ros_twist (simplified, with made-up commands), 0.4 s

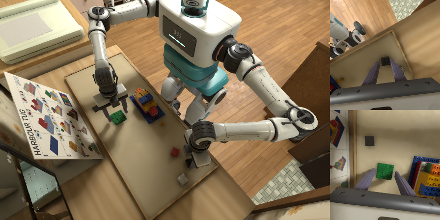R 499 -3 41, 0 0 -100, -99 10 0, 74. L 385 380 54, 0 0 -100, 39 92 -1, 42. Base. Camera 638 489 816, -36 -40 -84, -77 64 2

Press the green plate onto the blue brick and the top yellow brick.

right_twist: {linear: {x: 0.000, y: 0.000, z: -0.035}, angular: {x: 0.00, y: 0.00, z: 0.00}}
right_gripper: {position: 0.074}
left_twist: {linear: {x: 0.000, y: 0.000, z: 0.000}, angular: {x: 0.00, y: 0.00, z: 0.00}}
left_gripper: {position: 0.042}
cmd_vel: {linear: {x: 0.000, y: 0.000}, angular: {z: 0.000}}
